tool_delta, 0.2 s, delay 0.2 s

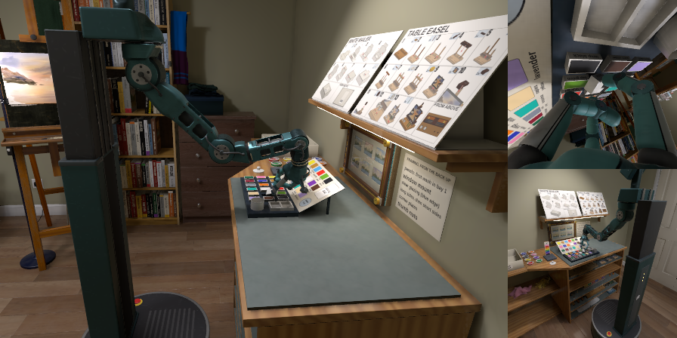R 111 482 1161, -48 80 36, -86 -52 1, 39, tips 0 30 107, 22 13 152, -24 14 152. Base. Camera 1361, 1 32 95, 100 -3 0

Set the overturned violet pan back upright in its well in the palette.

R499494508500500499500t500500500i500500500m500500500
